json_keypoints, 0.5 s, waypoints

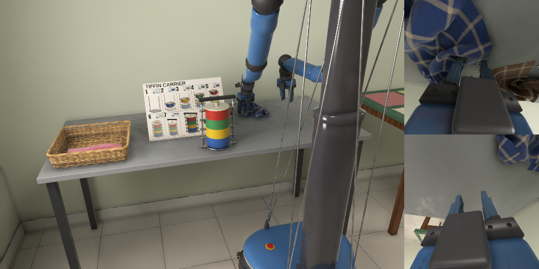R 525 -105 113, 9 -15 -98, 87 50 0, 44. L 640 117 23, 25 4 -97, -15 99 0, 44. Base. Camera -1115 692 715, 90 -16 -42, -19 -98 -4
{"right": {"points": [515.0, -86.4, 230.9, 497.5, -120.7, 112.8, 553.0, -88.9, 112.7]}, "left": {"points": [609.6, 111.9, 139.4, 635.2, 148.1, 23.4, 644.7, 85.0, 23.3]}, "base": [0.0, 0.0, 0.000]}

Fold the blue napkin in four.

{"right": {"points": [514.5, -86.5, 231.4, 497.1, -120.8, 113.3, 552.5, -89.0, 113.2]}, "left": {"points": [609.5, 111.8, 130.1, 635.5, 147.1, 14.2, 644.7, 85.9, 14.2]}, "base": [0.1, 0.0, 0.000]}
